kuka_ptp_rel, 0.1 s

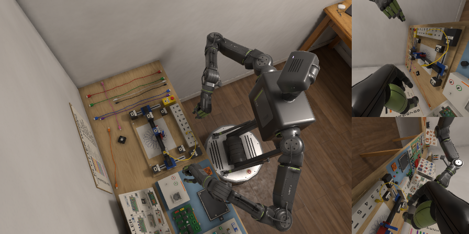R joints 66 54 -62 133 72 -53 -42, 413 -65 219, 65 17 -74, -25 97 0, 7, tips 15 31 124, 15 62 125, 6 44 75, -9 41 66, -22 39 60. L joints 58 64 -44 107 93 -57 -70, 532 248 246, 67 0 -74, 0 100 0, 12, tips 15 -28 124, 15 -66 126, 7 -43 74, -10 -40 66, -21 -39 60. Torso joints 465. Base. Camera 645 416 1424, -9 -37 -92, -98 17 3

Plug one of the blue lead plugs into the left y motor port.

R: PTP_REL {A1 0.31, A2 -0.54, A3 0.04, A4 -1.74, A5 1.01, A6 0.04, A7 -1.51}
R: GRIP(6.7)
L: PTP_REL {A1 -0.01, A2 0.05, A3 0.01, A4 0.08, A5 -0.01, A6 0.02, A7 0.05}
L: GRIP(11.5)
